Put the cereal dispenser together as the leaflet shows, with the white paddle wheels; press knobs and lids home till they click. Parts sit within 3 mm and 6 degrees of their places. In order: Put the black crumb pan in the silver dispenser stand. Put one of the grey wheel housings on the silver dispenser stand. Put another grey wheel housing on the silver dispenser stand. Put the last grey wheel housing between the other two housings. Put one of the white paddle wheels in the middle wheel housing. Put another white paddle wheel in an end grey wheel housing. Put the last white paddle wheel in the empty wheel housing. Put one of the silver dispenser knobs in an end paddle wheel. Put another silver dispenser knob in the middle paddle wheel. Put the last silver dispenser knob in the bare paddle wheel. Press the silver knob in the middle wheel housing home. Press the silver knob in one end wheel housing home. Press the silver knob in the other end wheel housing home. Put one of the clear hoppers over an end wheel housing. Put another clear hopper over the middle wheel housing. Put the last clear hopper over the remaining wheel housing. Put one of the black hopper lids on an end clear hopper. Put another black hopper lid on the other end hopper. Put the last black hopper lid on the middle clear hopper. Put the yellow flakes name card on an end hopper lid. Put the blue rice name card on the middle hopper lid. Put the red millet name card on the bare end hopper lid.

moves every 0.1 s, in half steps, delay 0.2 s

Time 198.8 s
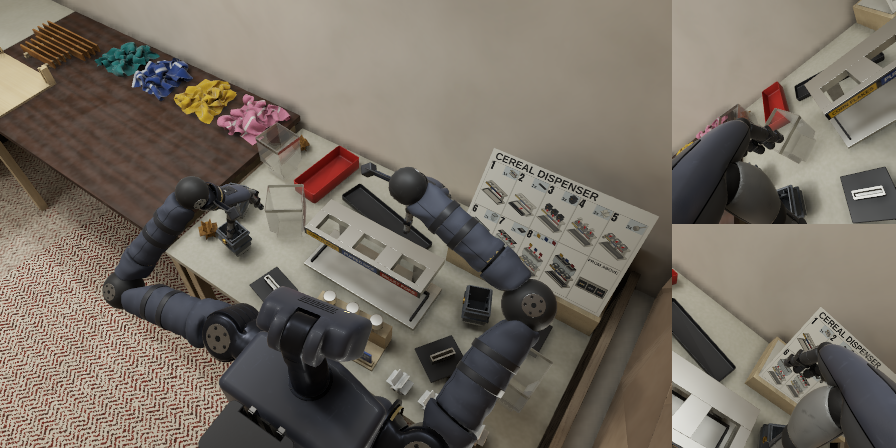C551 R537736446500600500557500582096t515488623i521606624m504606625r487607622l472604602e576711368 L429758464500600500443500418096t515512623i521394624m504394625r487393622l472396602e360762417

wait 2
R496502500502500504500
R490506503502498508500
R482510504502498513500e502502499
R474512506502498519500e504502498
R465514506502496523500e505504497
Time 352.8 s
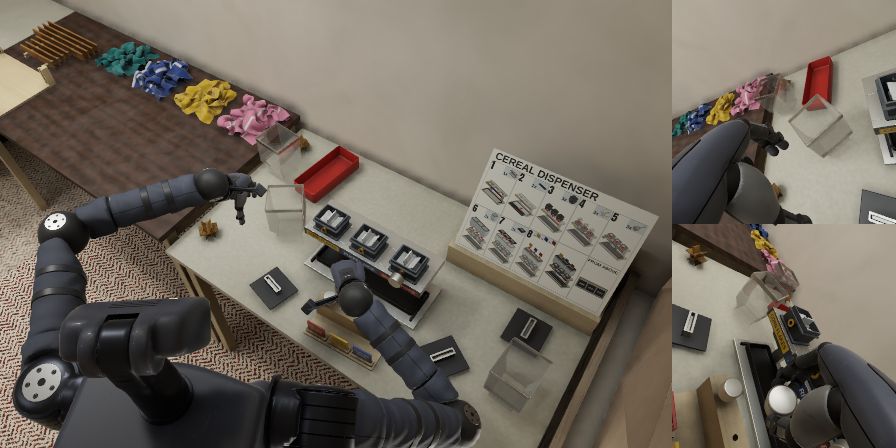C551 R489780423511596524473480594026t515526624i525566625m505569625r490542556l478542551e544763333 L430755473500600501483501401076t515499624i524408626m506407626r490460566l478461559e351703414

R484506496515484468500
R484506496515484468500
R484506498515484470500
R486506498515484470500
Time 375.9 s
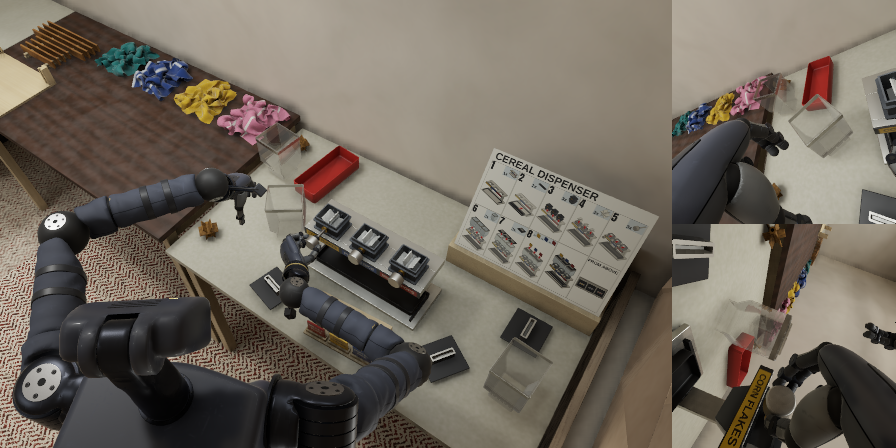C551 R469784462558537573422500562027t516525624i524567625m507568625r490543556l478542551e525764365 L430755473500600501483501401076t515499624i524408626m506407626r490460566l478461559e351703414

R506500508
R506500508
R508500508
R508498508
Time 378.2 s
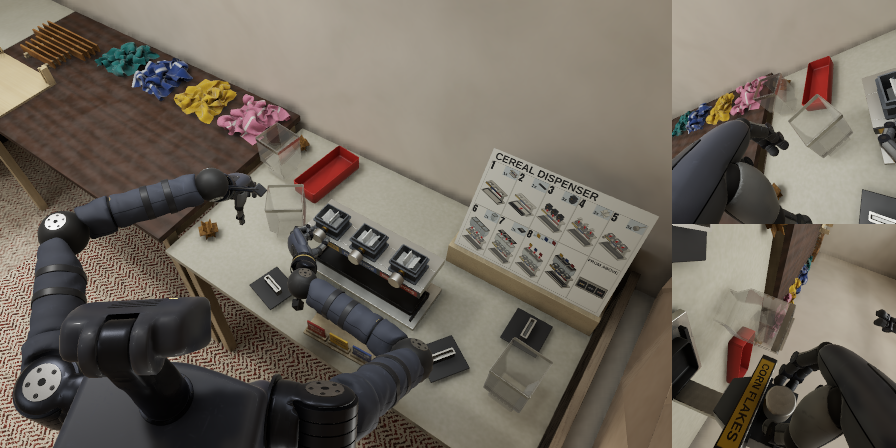C551 R473784467558537573422500562045t516516624i525576625m507577626r490542558l478541553e525762366 L430755473500600501483501401076t515499624i524408626m506407626r490460566l478461559e351703414

R477500467r500501504l500499504e496506496
R483500476
R492498490r500501503l500500502
Rr500500502
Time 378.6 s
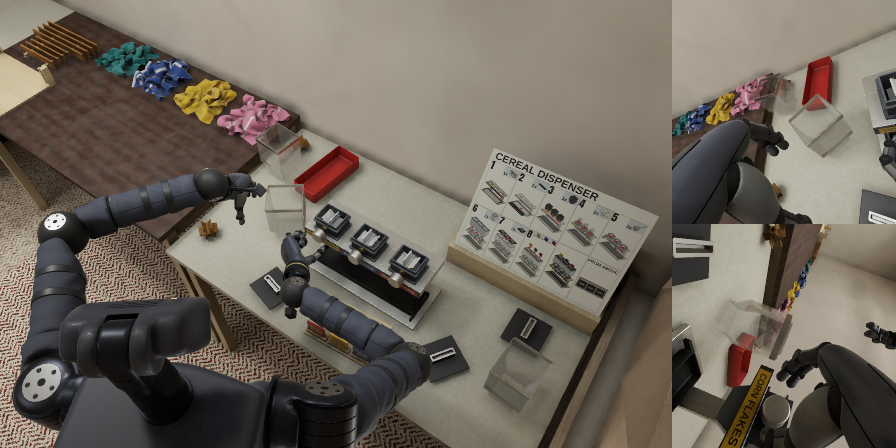C551 R468784461557537573421500562053t515513624i524580625m507581626r490541563l478539558e525764365 L430755473500600501483501401076t515499624i524408626m506407626r490460566l478461559e351703414

Rl501500501
R500500500r500499501
Rt500499500i500503500
Rt500488501i500516498m499509499r500499505l500499502
Rt499471496i499532492m499526495r498509529l500500517
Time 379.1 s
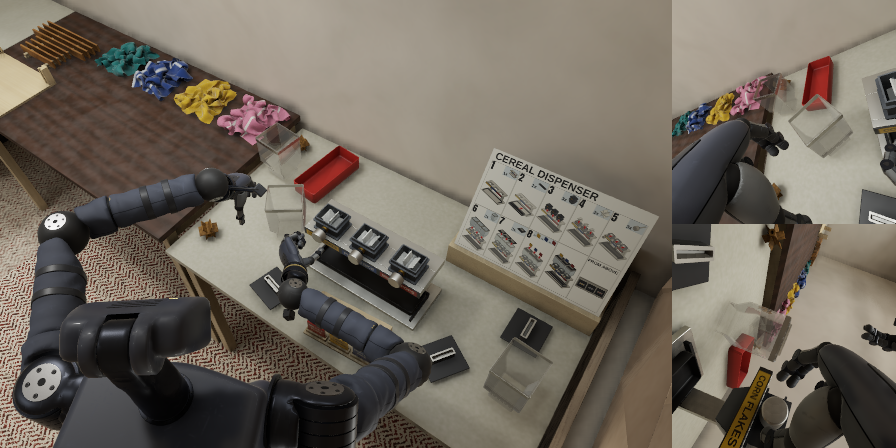C551 R468784461558537573421500562055t515512624i524582625m507581626r490541565l479539559e524764365 L430755473500600501483501401076t515499624i524408626m506407626r490460566l478461559e351703414

Rt500460487i498540486m498536491r496543548l497519540
Rt499465482i498533484m498538484r496578536l492561538
Rt499479486r499573511l490581509
Rt501492492i499507494m499513491r502543494l492561487
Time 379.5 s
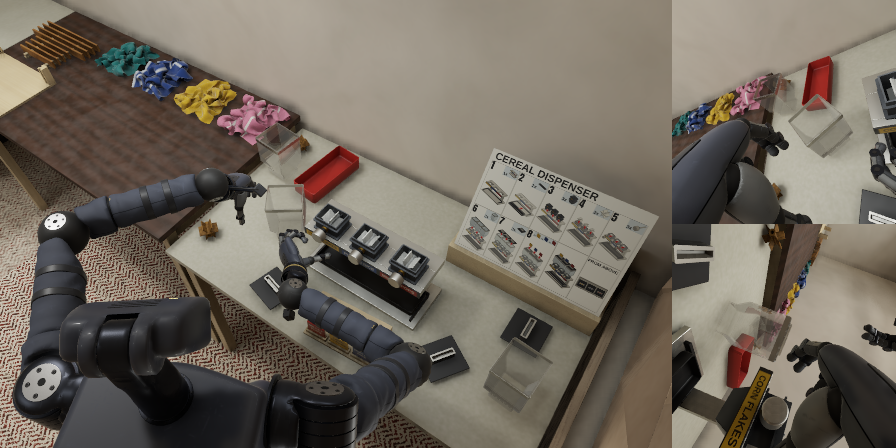C551 R468784461558537573422500562096t514469611i522626610m504623613r486598616l473578606e524764365 L430755473500600501483501401076t515499624i524408626m506407626r490460566l478461559e351703414

Rt501497497m500504497r502518492l499527483
Rr500510494l501509490
R502498500500502502500t500504504i500495504m500495504r500501501l502501499
R506494498500508506500
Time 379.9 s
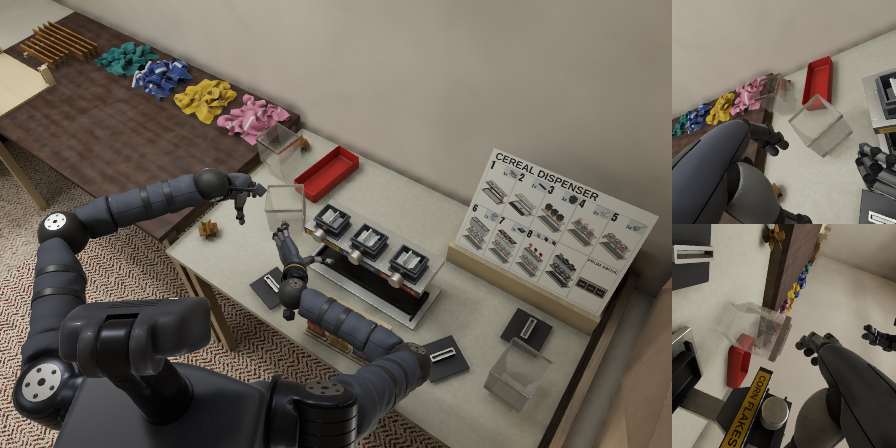C551 R468784461558537573422500562096t515464607i521629607m504630608r488628606l470622587e524764365 L430755473500600501483501401076t515499624i524408626m506407626r490460566l478461559e351703414

R512488498500514514500t500504504m500496504
R518482500500520520500t500503502i500501500m500501500
R522478500497524524500t500511506i500496502m500498501
R524478499497526526500t500502501i500501500m500499500
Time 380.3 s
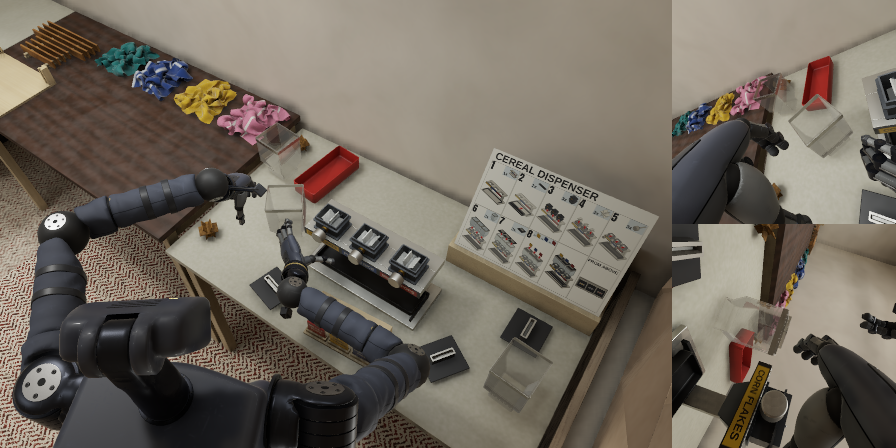C551 R471782460561542567428493569096t515469611i521625611m504626612r488625609l470621588e523765364 L430755473500600501483501401076t515499624i524408626m506407626r490460566l478461559e351703414

R526478499499526526500t500509505i500495503m500496502
R526478499499526526500t500495498i500500501m500500501
R526476501499526526500t500502501i500498501m500499500
R526476501499526526500t500494496i500502499m500501500
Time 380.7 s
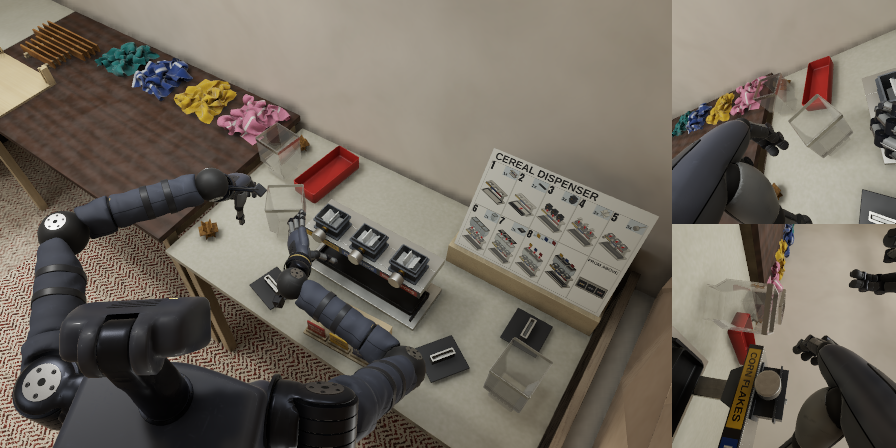C551 R476778460563555555445481582096t515476616i521622613m504623613r488625610l470621588e521767364 L430755473500600501483501401076t515499624i524408626m506407626r490460566l478461559e351703414

R526476501497526526500
R528478499497528526500t500496498e490498510
R528478499499528526500
R526478501499526526500
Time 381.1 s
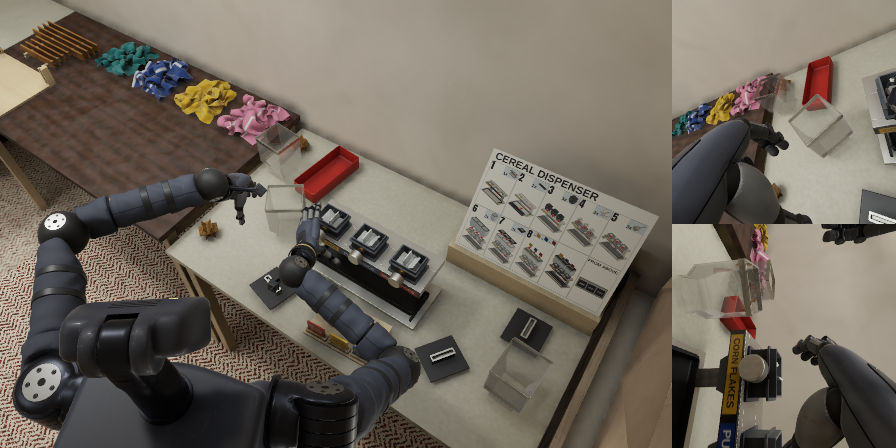C551 R482774459560568542467474591096t515470612i521624612m504624613r488625610l470621588e519767365 L430755473500600501483501401076t515499624i524408626m506407626r490460566l478461559e351703414

R528478501499526526500
R530478499499526526500
R528478499499526526500
R528478499499526526500
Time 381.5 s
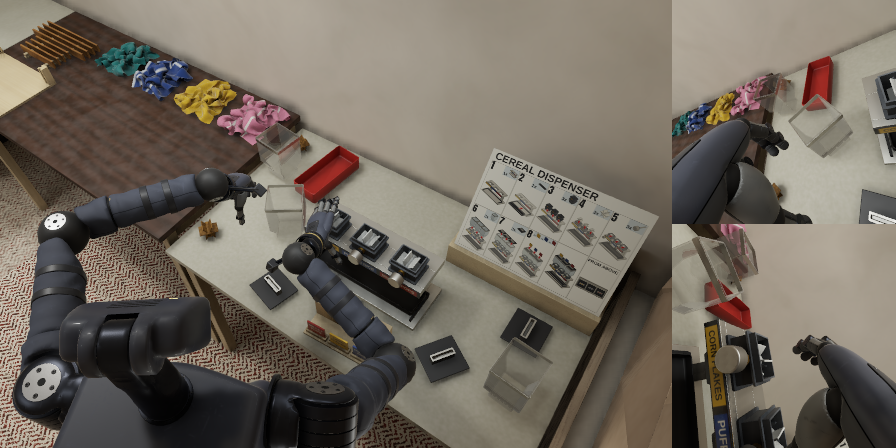C551 R489769459551581529494470595096t515470612i521624612m504624613r488625610l470621588e516768367 L430755473500600501483501401076t515499624i524408626m506407626r490460566l478461559e351703414

R528478501499526526500
R528480501499526526500
R528480499499526526500
R530482499497526526500
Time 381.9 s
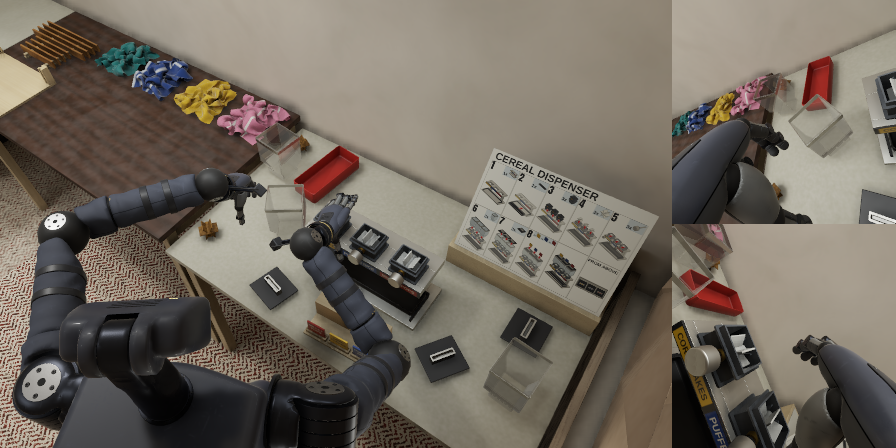C551 R494765458538590520519472594096t515470612i521624612m504624613r488625610l470621588e513767369 L430755473500600501483501401076t515499624i524408626m506407626r490460566l478461559e351703414

R530484499497528526500
R530486499499528526500
R528490499499526524500
R528496497499526524500
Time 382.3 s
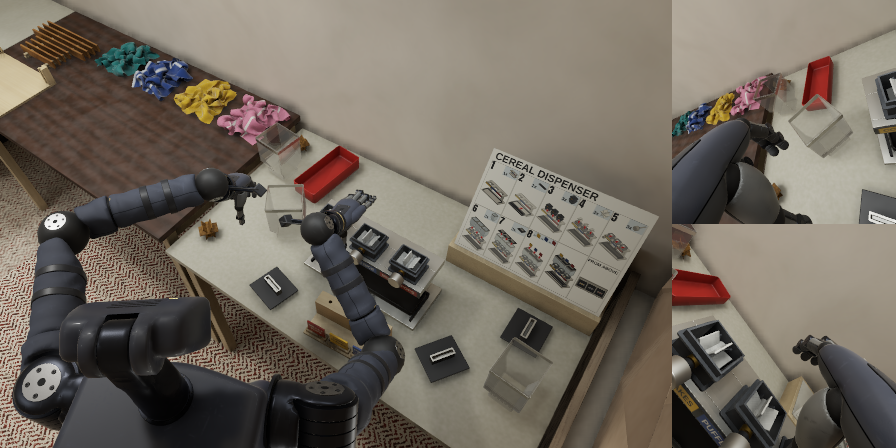C551 R499762458525596513540478589096t515469612i521624612m504624613r488625610l470621588e511766372 L430755473500600501483501401076t515499624i524408626m506407626r490460566l478461559e351703414

R528506497500524522500
R522522498500520518500
R514536498500512514500
R508542498500506506500e504516480
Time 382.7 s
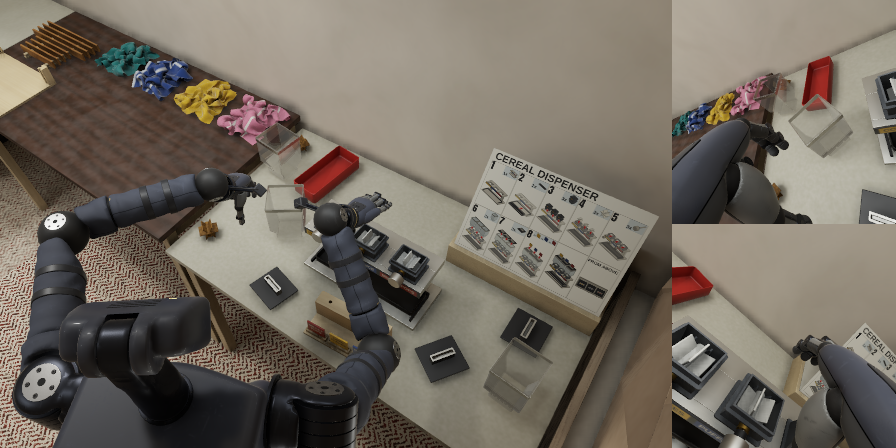C551 R505765457509599509559487580096t515469612i521624612m504624613r488625610l470621588e509767372 L430755473500600501483501401076t515499624i524408626m506407626r490460566l478461559e351703414

R502534500
R500518500
hold
hold
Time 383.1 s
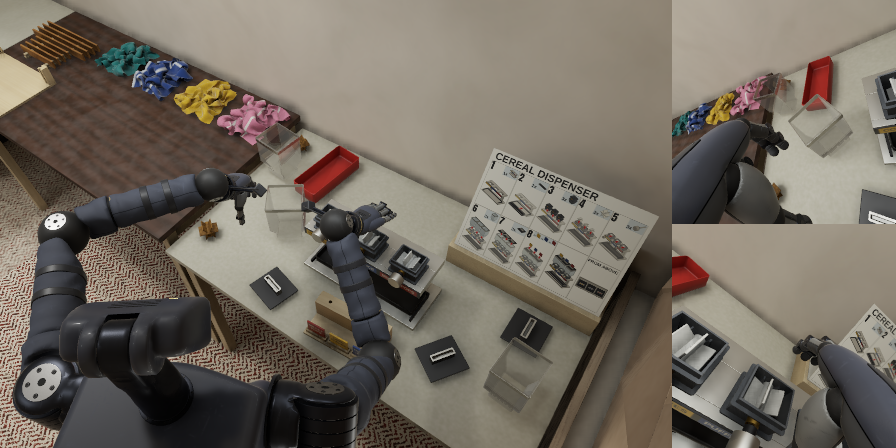C551 R505771457508599509560488579096t515469612i521624612m504624613r488625610l470621588e509769369 L430755473500600501483501401076t515499624i524408626m506407626r490460566l478461559e351703414

hold
R500516500502500502500t500507504i500492506m500492506r500492506l501492507
R500532502t500512507i500489508m500488508r500488509l501489510
R500540502t500511507i500488508m500488508r500488508l501490509
R500538500i500488507m500488507r500487507l501490508
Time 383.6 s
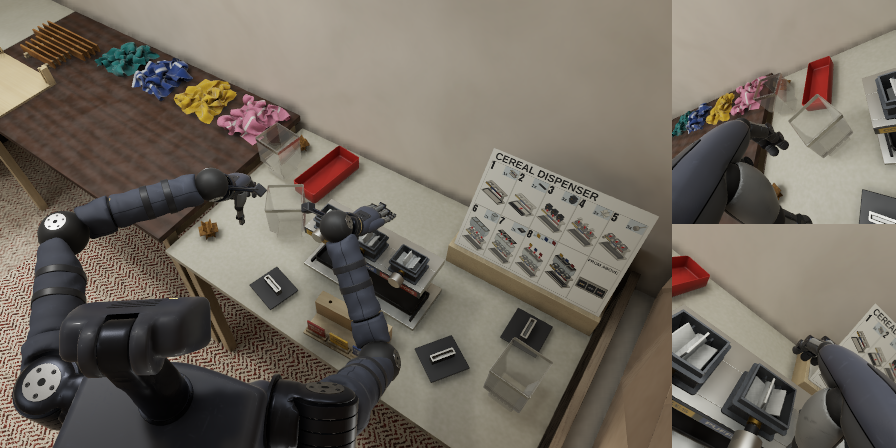C551 R505774457507599510560488579096t515475616i521618617m504618618r488618615l471614595e509771367 L430755473500600501483501401076t515499624i524408626m506407626r490460566l478461559e351703414

R500524500i500489506m500489505r500487504l501490507
R500508500t500502501i500489504m500488502r500488502l501489507
Rt500506503i500489502m500489500r500489500l500491505
Rt500512504i500502499m499500500r500501500l500497502
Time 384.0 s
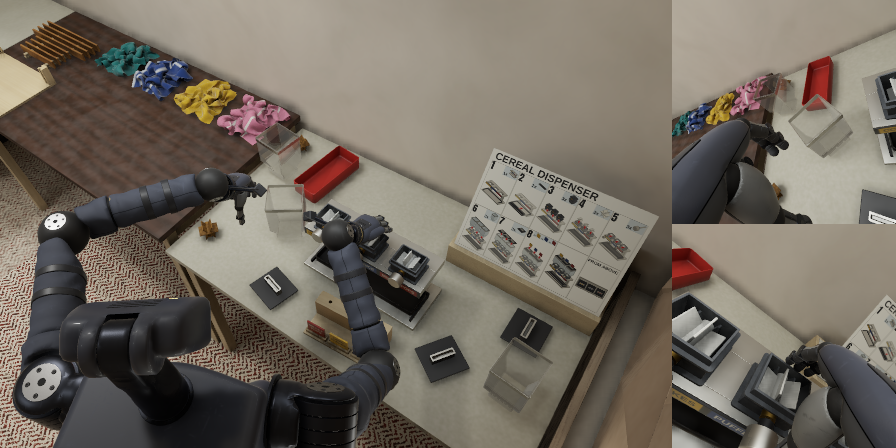C551 R505779458507599510560488579096t515482620i521605624m504603625r488603621l472601604e508773365 L430755473500600501483501401076t515499624i524408626m506407626r490460566l478461559e351703414

Rt500508503m500502501l500498501
Rt500512503i500490502m500494501r500496501l500498501
R500502500500502500500t500527503i499477503m500485500r500493501
Rt501547500i499468502m500479499r500490502
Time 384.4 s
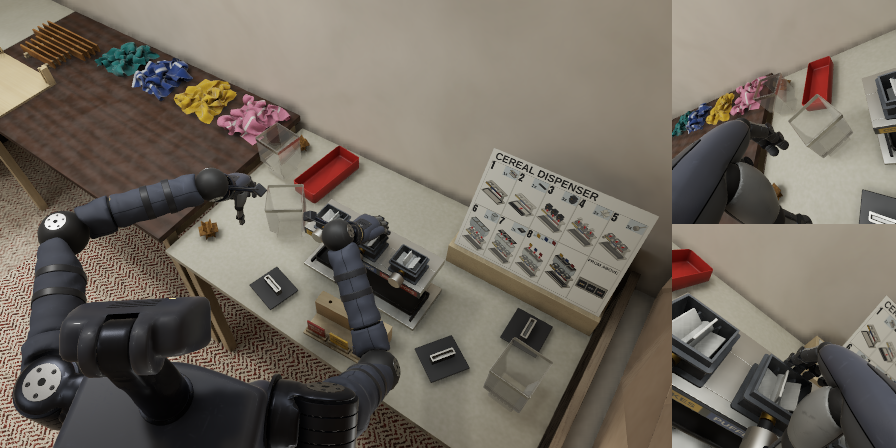C551 R505779457507599510560488579096t515488623i521604624m504603625r488603621l472596607e508773365 L429755472500600501483501401076t515499624i524408626m506407626r490460566l478461559e351703414

Rt502554498i499469502m500480499r500490501
Rt502556499i499467500m500476499r500490501l500498501
Rt502559499i499465499l500495502
hold
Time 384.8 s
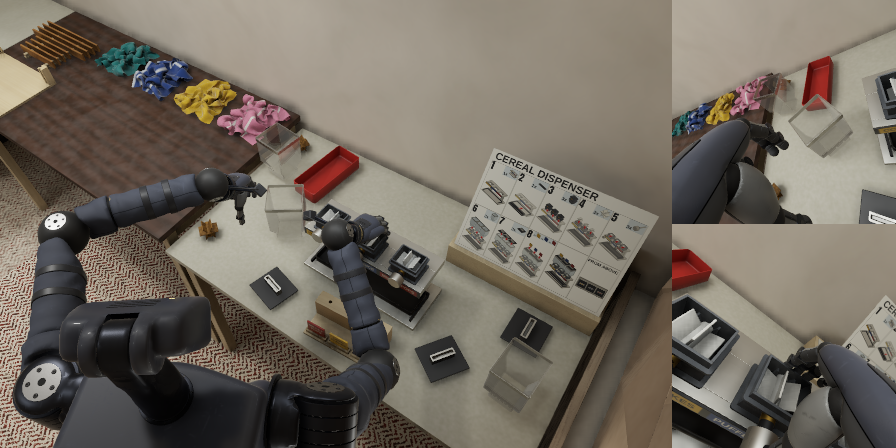C551 R505779458507599510560488579096t515489623i521600625m504600625r488600622l472595607e508772365 L429755473500600501483501401076t515499624i524408626m506407626r490460566l478461559e351703414

Rt503560499i499467499m501478498
R498506496r500491501
hold
Rm500478499
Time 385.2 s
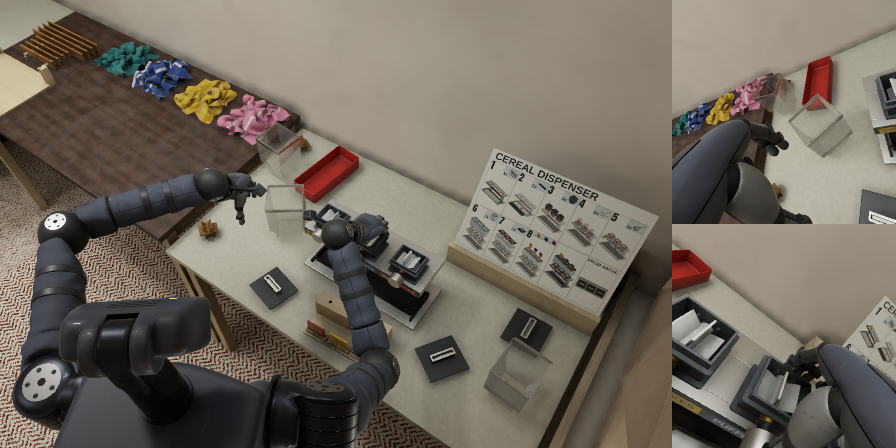C551 R505779458507599510560488579096t515487623i521598625m504599625r488599622l472590609e508772366 L430755473500600501483501401076t515499624i524408626m506407626r490460566l478461559e351703414

Ri499468500
Rt501530504i500484501m500489500r500496501
R498508496t500499500i500499500m501500500r501500500
Rt500498499i500501500m500501500r500501500l500501499
Rt500497498i500502500m500502500r500502500l500503499
R498504498t500497498i500502501m500503501r500503500l500505498
R498500498t500493496i500507499m500510498r500510498l500508497
Rt498492496i500514494m500515495r500512496l500518490
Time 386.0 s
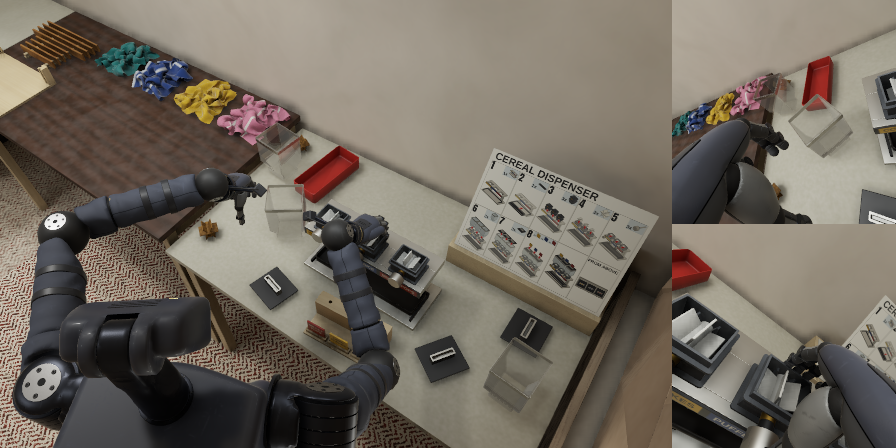C551 R505779458507599510560487579096t515484621i521604624m504603625r488603621l472592608e508773365 L430755473500600501483501401076t515499624i524408626m506407626r490460566l478461559e351703414

Rt500496498i499513493m500511495r499511495
Rt501501500i500506496m500504498r500504497
Ri500501498m500499500r500501499l499506496
Ri500500499
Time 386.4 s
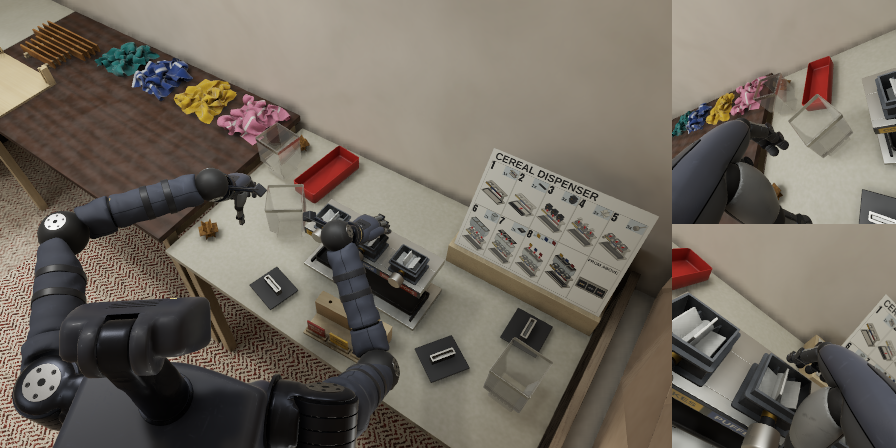C551 R505779457507599510561488579096t515478618i521614620m504616620r488615617l473608600e508773365 L430755473500600501483501401076t515499624i524408626m506407626r490460566l478461559e351703414

R500488500t500496498i500509493m500506495r500507495l499509492
R500468500t502489494i500513491m500509493r500509493
R502444498t500490494i501512491m500508494r500508494
R504422496t498494496i500504496l499504496
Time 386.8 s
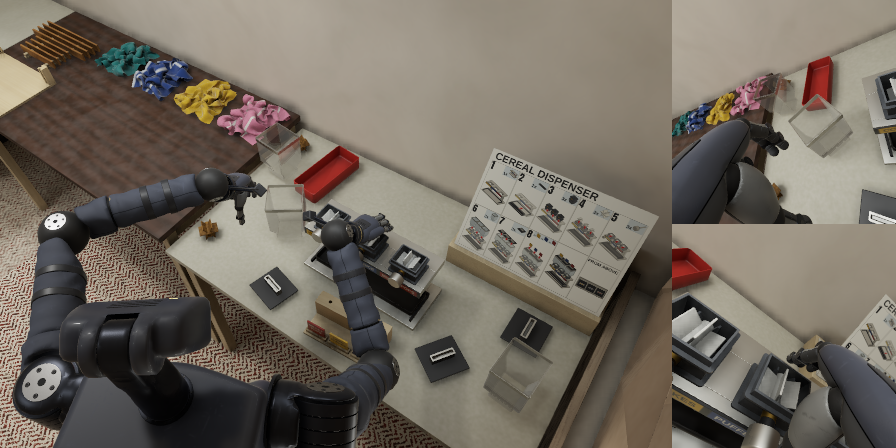C551 R505776458507599510561488579096t516475616i521619617m504620616r488621613l472615595e508772366 L430755473500600501483501401076t515499624i524408626m506407626r490460566l478461559e351703414

R514420488t499498498l499504496
R531436477i500499500
R551458461l499504496e542490489
R573474446l499504496
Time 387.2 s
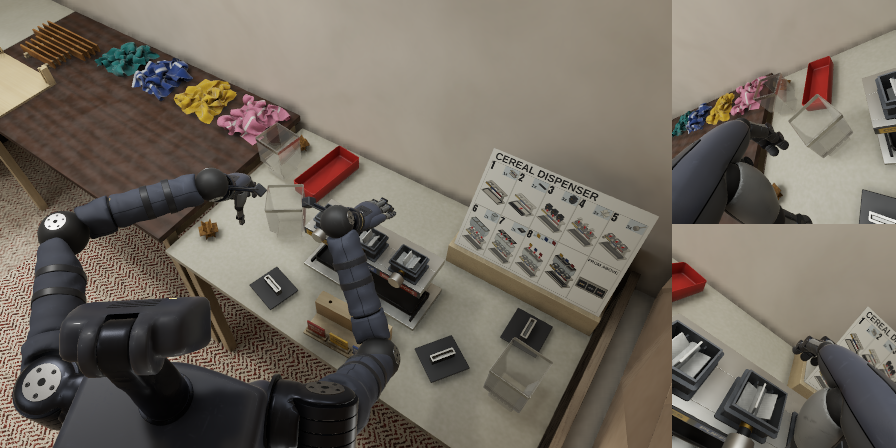C551 R508761455507599510561488579096t515469612i521623613m504624614r488625610l472617593e510767371 L429755473500600501483501401076t515499624i524408626m506407626r490460566l478461559e351703414

R581490440500498500500
R577504442
R561522451
R541542469
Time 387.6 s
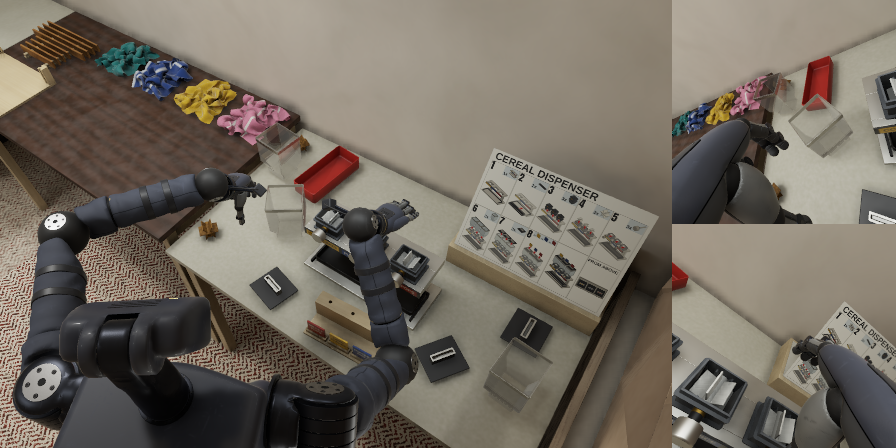C551 R524758443507599510560487579096t516469612i521624613m504624614r488625610l471620590e522768362 L430755473500600501483501401076t515499624i524408626m506407626r490460566l478461559e351703414

R522554484
R510554494
R502540498
R500518498
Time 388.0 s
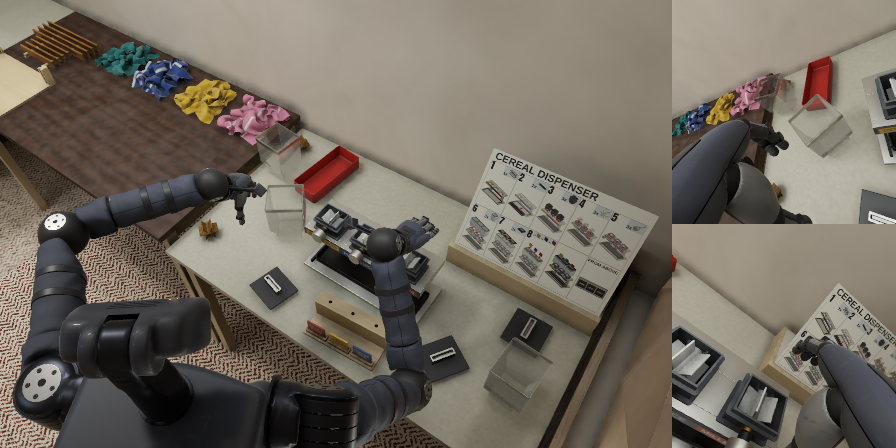C551 R530767439507599510560488579096t516469612i521624612m504624614r488625610l471620590e524773352 L430755473500600501483501401076t515499624i524408626m506407626r490460566l478461559e351703414

hold
R500500500
hold
R498510500t499507504i500491506m500492506r500492506l501492508
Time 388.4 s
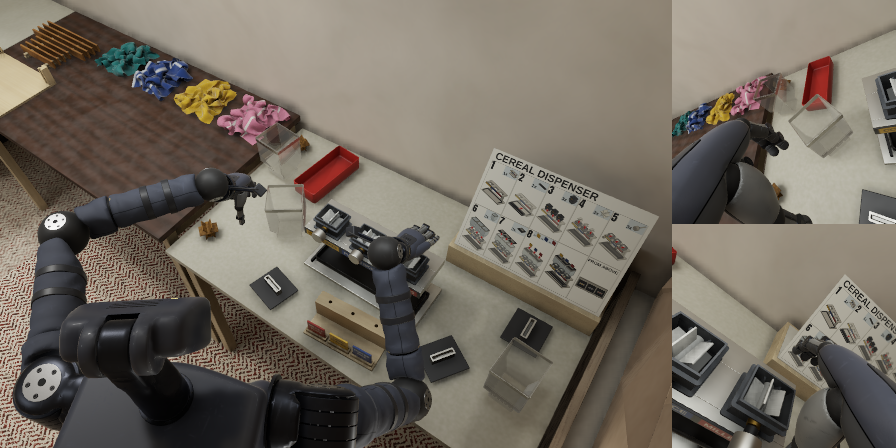C551 R530771438507599510560488579096t516469612i521624612m504624614r488625610l471620590e524774350 L430755473500600501483501401076t515499624i524408626m506407626r490460566l478461559e351703414

R498524500t500512508i500488509m500488509r500488509l501488510
R498536500t500511507i500488508m500488508r500488508l501488509
R498540500500502498500t500507504i500487507m500487506r500487507l500489507
R498534500i500486505m500487504r500487504l500490506
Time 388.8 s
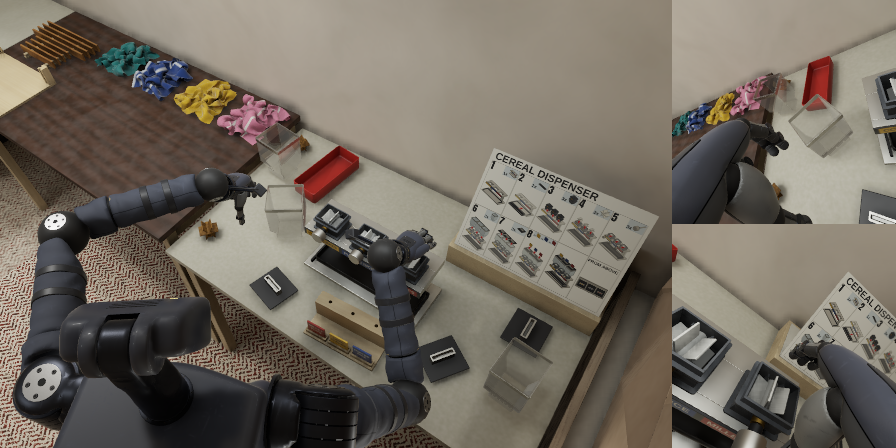C551 R530775439507599510560488579096t515479619i521613620m504613622r488614618l472606601e523775348 L430755473500600501483501401076t515499624i524408626m506407626r490460566l478461559e351703414

R500516500500500500500t500504502i500488503m500489502r500488502l500495503
Rt500507503i500499500r500489500l500497501
Rt500512504i500505499m500501500r500501500
Rt500501500i500495501m500499500r500499500
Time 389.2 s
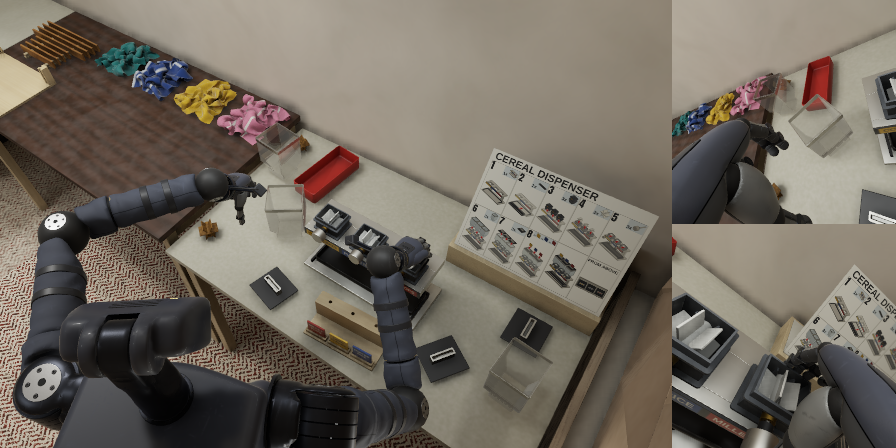C551 R530779439508599510560487579096t515484621i521602624m504601625r488601621l473596606e522777346 L430755473500600501483501401076t515499624i524408626m506407626r490460566l478461559e351703414

Rt500511503i500486503m500494501r500496501
Rt500529504i500477503m500486501r500492502l499503499
R498502500t502550500i499470502m500482500r500490502
Rt502555499i499469502m500482500
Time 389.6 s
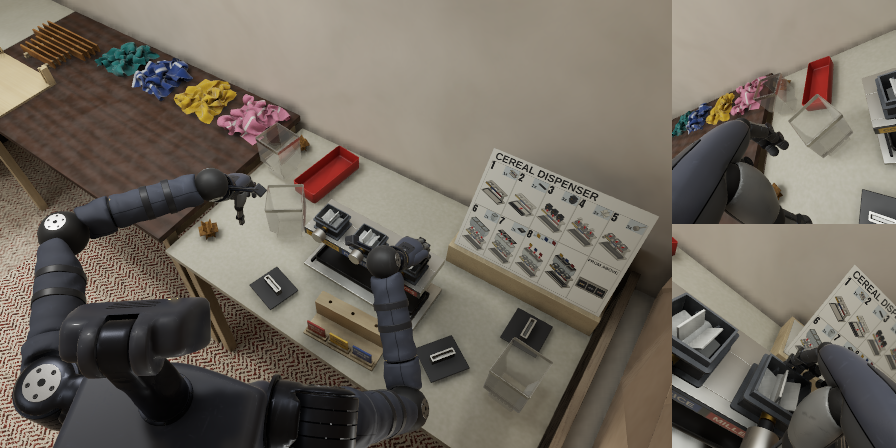C551 R530779439508599510560487579096t515487622i521600625m504600625r488601622l473594608e522777346 L430755473500600501483501401076t515499624i524408626m506407626r490460566l478461559e351703414

Rt502557499i499465499m500478499l500499501
Rt502559499m500477499l500496502
hold
Rm500479499
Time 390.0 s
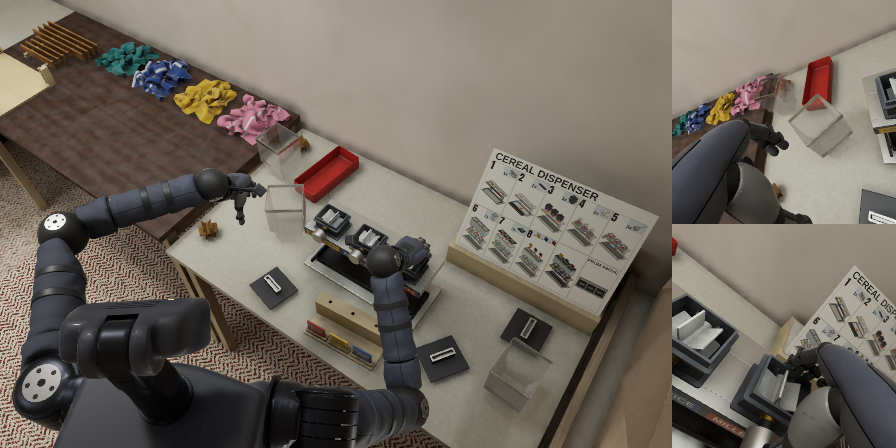C551 R530779439508599510560487579096t515488623i521599625m504599625r487600622l472593608e522777346 L430755473500600501483501401076t515499624i524408626m506407626r490460566l478461559e351703414

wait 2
Rt501545503i500475501m500484500r500494501l500501500
R498508498t500515503i500492501m500495500r500498500
Rt500499500i500501500m500501500r500501500
R498506498t500498499i500502500m500502500r500502500l500502499
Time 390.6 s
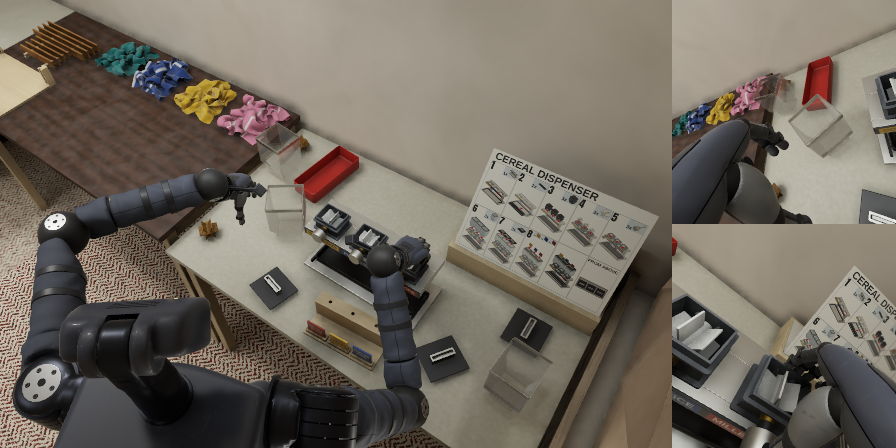C551 R530779439508599510560487579096t515487623i521599625m504600625r487600622l473590609e522777347 L430755473500600501483501401076t515499624i524408626m506407626r490460566l478461559e351703414

R500504500t500497498i500502500m500503500r500503500l500503499
R500500500t500496498i500502501m500503501r500503500l500504498
R498498498t500491495i500513494m500514495r500512495l499515492
Rt500493496i500514493l500518490
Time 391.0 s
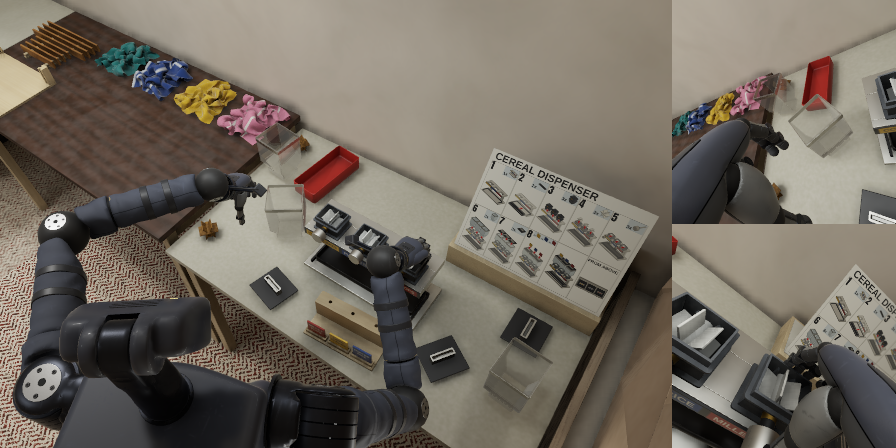C551 R530780439508599510560488579096t515483621i521604624m504604625r487604622l472594608e522777346 L430755473500600501483501401076t515499624i524408626m506407626r490460566l478461559e351703414

Rt500498498i500508495m500508496l499517490
Rt501503501i500501500m500501500
Ri500498501
Rt500501500
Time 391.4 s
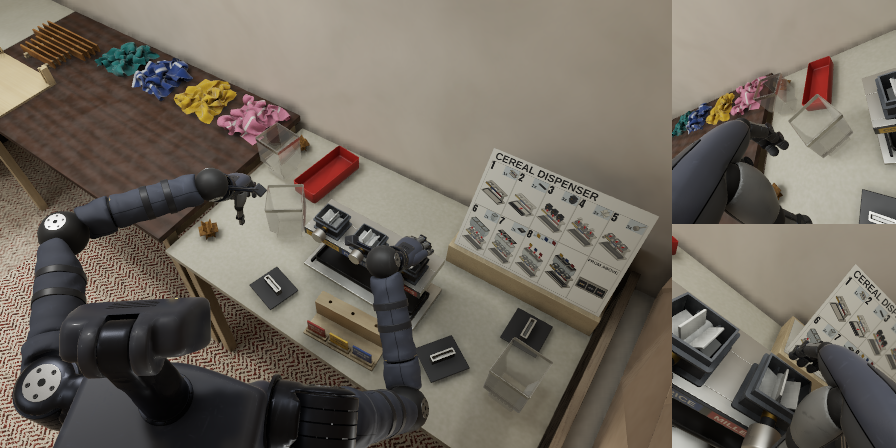C551 R530779439508599510560487579096t515478619i521616619m504615620r487615617l472611598e522777346 L430755473500600501483501401076t515499624i524408626m506407626r490460566l478461559e351703414

hold
Lt500501500i500498499
Lt500510499i500488496m500494498r500501505l501501501
Lt500523494i499475490m499482494r498491529l501502514
Lt500530486i498469484m498471488r495457547l497480540
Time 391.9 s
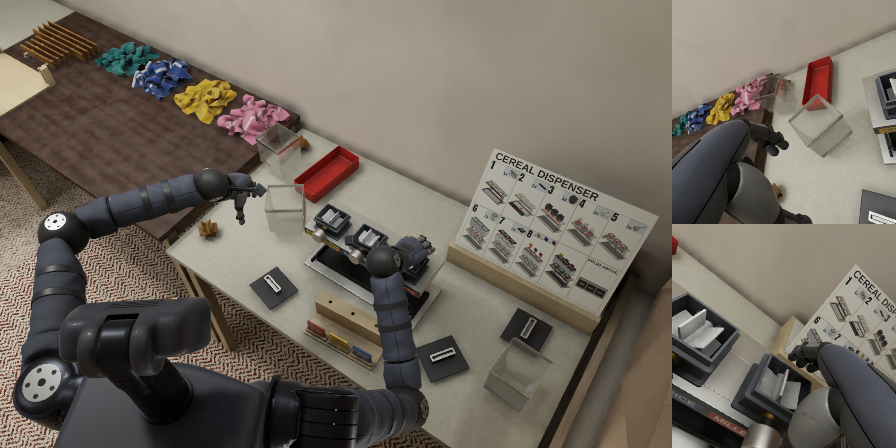C551 R530779439508599510560487579096t515479619i521614619m504615621r487615617l472612597e522777346 L430755473500600501483501401082t515502624i524404624m506406625r490460567l479461560e351703414

Lt500526484i497475485m498472486r494425536l492438539
Lt498515488i498486491m499481489r497426511l489416508
Lt500506494m499490494r502451491l491436484
Lt501502497l499475484
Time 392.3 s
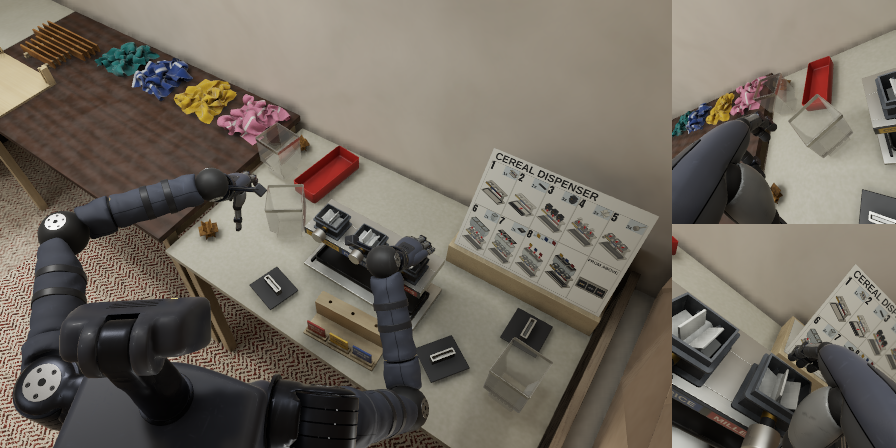C551 R530779439508599510560487579096t515479619i521614619m504615621r487615617l472612597e522777346 L430755473500600501483501401096t514534609i521371608m504373611r485392614l471404604e351703414

Lr502490495l501492491
R500490500 L510500500500502500500t500496504i500506505m500506505r501502503l503501501
R500476500 L528500501502508500500r500503504
R502458500 L552502503504514498500r500504504
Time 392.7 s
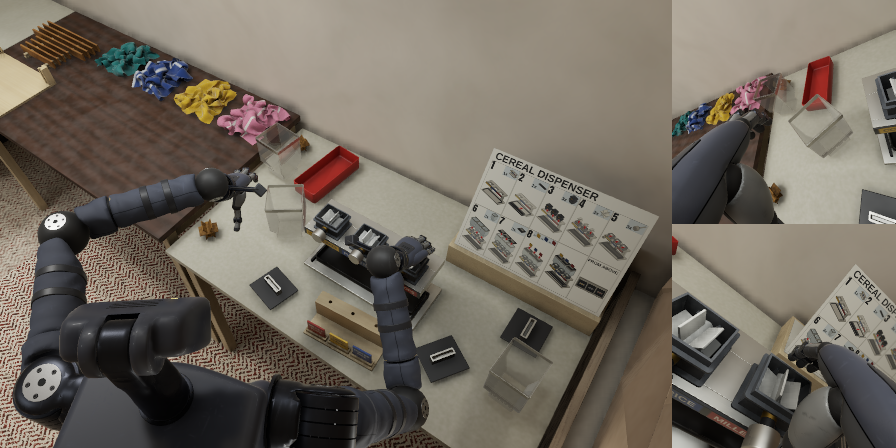C551 R530779439508599510560487579096t515479619i521614619m504615621r487615617l472612597e522777347 L430755473500600501483501402096t515535607i521371608m504371610r487371606l470377586e352703414

R502444500 L576502506504520496500t500498501i500502501m500501500
R504448492 L594502506506526496500t501491505i500506503m500503501
R506464482 L602502506506528498500t500498501i500501500m500501500e574508508
R513486466 L604504504506528498500t500495503i500503502m500503501e578504504
